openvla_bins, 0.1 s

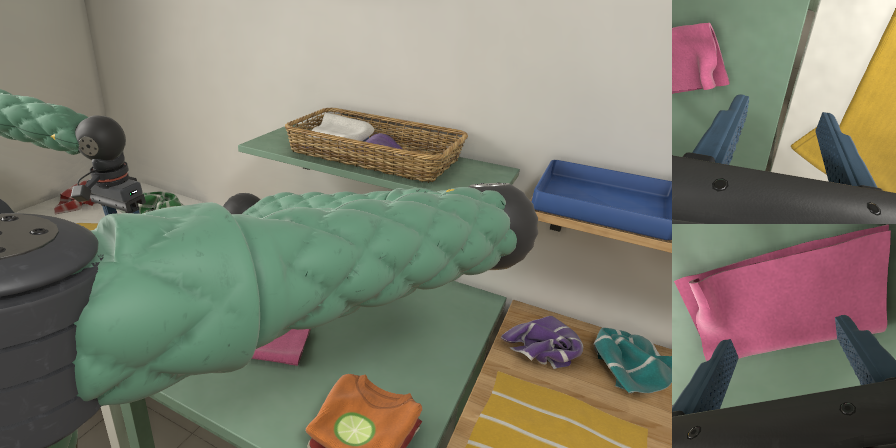R -187 166 1073, -3 88 47, 99 9 -11, 84. L -440 20 1047, 4 88 48, -87 -21 46, 58. Base. Camera 1558, 3 -89 -46

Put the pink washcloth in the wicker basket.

128 135 132 127 128 127 194 128 128 128 128 128 128 135 128 128 128
